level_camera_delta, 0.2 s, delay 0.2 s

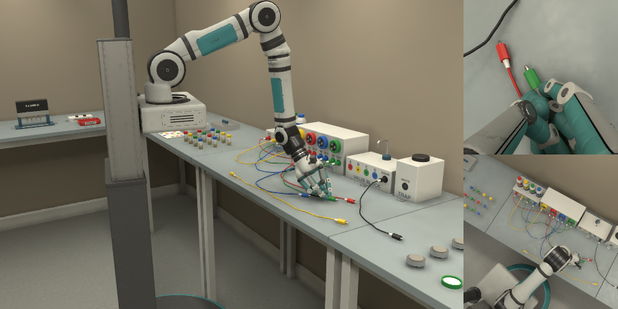R 304 564 1452, 48 77 -43, -57 64 52, 19, tips 0 30 92, 9 -3 148, -4 -9 130, 7 -12 111, -9 -3 148. Base. Camera 578, -1 27 96, 100 3 0

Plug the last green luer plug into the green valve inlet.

R500494500500500500504t500498507i497501498m496497495r503498494l502500499
